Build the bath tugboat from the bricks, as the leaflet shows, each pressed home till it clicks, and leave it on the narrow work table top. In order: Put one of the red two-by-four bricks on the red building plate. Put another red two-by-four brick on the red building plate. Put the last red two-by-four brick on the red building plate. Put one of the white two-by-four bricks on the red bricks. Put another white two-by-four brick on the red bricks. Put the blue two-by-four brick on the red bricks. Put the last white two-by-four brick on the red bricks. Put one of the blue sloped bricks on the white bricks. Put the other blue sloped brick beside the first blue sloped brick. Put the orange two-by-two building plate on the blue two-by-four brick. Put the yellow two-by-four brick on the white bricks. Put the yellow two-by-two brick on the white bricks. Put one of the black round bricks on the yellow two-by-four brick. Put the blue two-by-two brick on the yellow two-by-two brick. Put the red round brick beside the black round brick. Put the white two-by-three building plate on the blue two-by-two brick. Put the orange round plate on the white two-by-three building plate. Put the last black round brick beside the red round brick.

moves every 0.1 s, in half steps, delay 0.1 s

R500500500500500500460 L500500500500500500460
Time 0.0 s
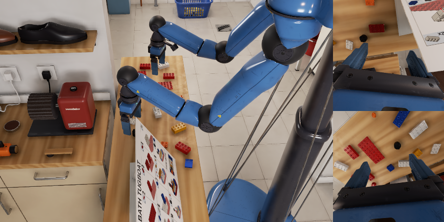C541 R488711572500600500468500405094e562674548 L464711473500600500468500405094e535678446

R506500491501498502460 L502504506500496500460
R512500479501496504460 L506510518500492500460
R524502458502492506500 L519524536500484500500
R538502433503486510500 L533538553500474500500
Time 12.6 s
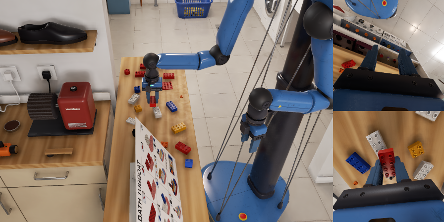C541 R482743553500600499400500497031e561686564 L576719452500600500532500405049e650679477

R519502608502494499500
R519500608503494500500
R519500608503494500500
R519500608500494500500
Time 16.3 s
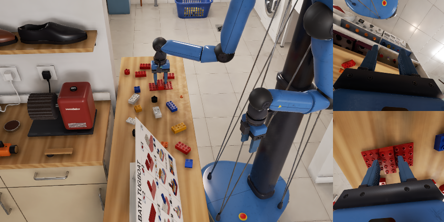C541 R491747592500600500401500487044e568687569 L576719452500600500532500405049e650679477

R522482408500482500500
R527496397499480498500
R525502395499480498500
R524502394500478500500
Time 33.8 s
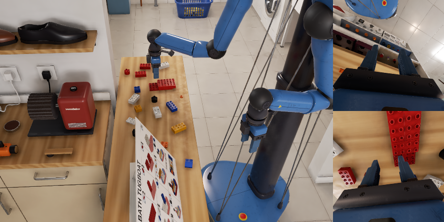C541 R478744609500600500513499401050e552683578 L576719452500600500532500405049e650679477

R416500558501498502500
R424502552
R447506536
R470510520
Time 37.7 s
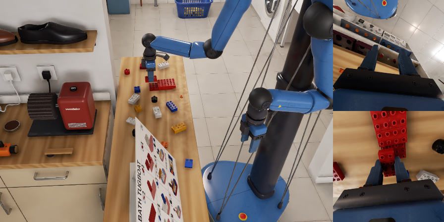C541 R477745597500600500512500401031e553684574 L576719452500600500532500405049e650679477

R502518499
R502520499
R502516499
R503512500
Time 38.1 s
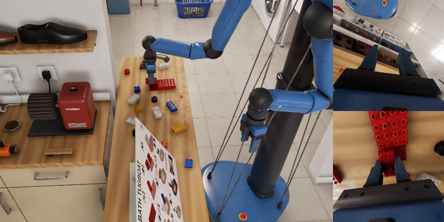C541 R477749597500600500512500401031e554684574 L576719452500600500532500405049e650679477

R503508500
R503506500
R500510500
R500514500
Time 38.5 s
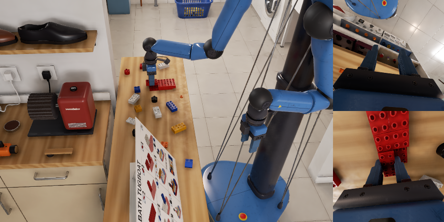C541 R478751597500600500512500401031e554684574 L576719452500600500532500405049e650679477

R500522500
R500532500
R500516500
R500502500
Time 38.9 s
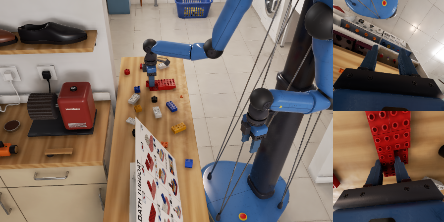C541 R478752597500600500512500401031e553684574 L577719452500600500532500405049e650679477

R500498500
hold
hold
hold
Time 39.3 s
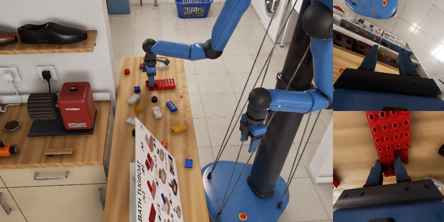C541 R477752597500600500512500401031e554684574 L576719452500600500532500405049e649679477

hold
hold
R500500500
R500500500500500500513
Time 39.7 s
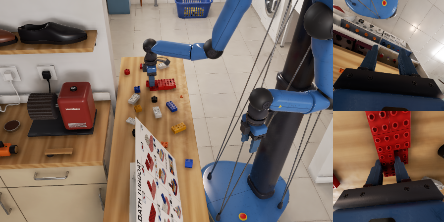C541 R478752597500600500512500401031e554684574 L576719452500600500532500405049e650679477

hold
hold
hold
hold
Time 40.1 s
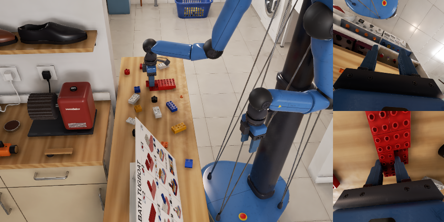C541 R478752597500600500512500401042e554684574 L576719452500600500532500405049e650679477

hold
R500496500
R500484500
R500470500
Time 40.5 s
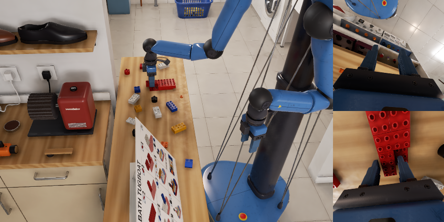C541 R478751597500600500512500401044e554684574 L576719452500600500532500405049e650679477

R501456502
R498450514500502500500
R488458545500504500500
R480474574500506500500
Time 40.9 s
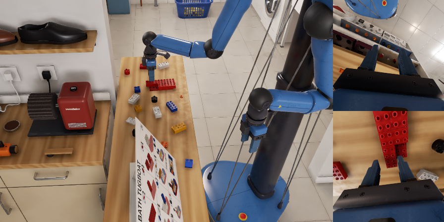C541 R477741601500600500510500401044e552684575 L576719452500600500532500405049e650679477

R475496592500508500500
R474512600500508500500
R475518602502508499500
R476518599502508499500
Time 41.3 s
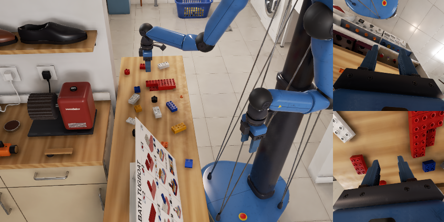C541 R471743623500600500504500400044e542678586 L576719452500600500532500405049e650679477

R478514592500508500500
R480512578501506502500
R485512555501504502500
R492510530
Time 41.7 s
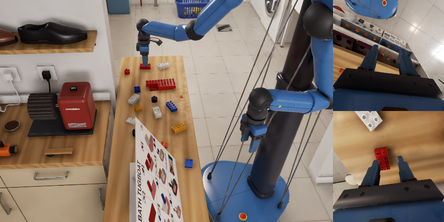C541 R467746640500600499499499400044e532669597 L576719452500600500532500405049e650679477

R497504512
hold
hold
hold
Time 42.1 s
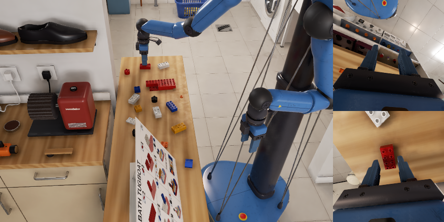C541 R467746642500600500499500400044e531668598 L576719452500600500532500405049e650679477

R499508498
R499516498
R497518500
R498516501500500500460
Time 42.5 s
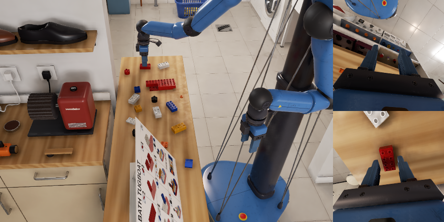C541 R467749641500600500499500400044e530667599 L576719452500600500532500405049e650679477

R500508500500500500460
R504502499500500500460
R504500499500500500465
hold
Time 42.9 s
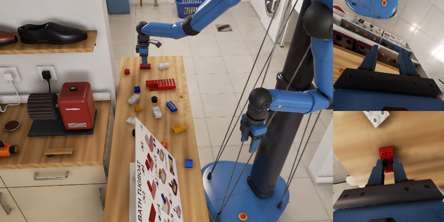C541 R467750641500600500499500400025e530667599 L576719452500600500532500405049e650679477

R500500500
hold
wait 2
R500484500
R500468497
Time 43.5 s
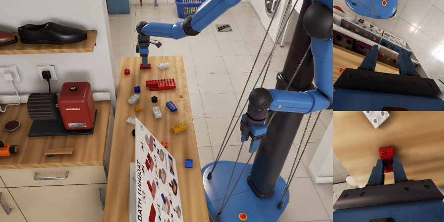C541 R467749641500600500499500400025e531668599 L576719452500600500532500405049e650679477

R504454485
R509448464500498500500
R514462431500494500500
R521482403500494500500
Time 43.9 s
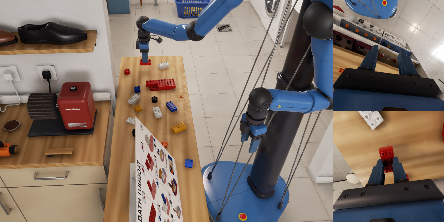C541 R468739633499600500501500400025e537674592 L576719452500600500532500405049e650679477

R526492390499494498500
R525494388499492498500
R523496389499492498500
R525498391499492498500
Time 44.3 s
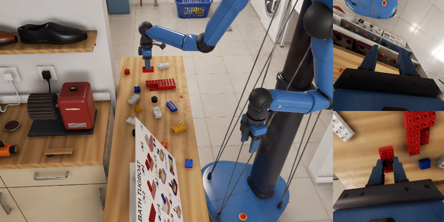C541 R474738609500600501507501400025e548682579 L576719452500600500532500405049e650679477

R523502395499492498500
R521508406498494501500
R514518438498496501500
R508524470
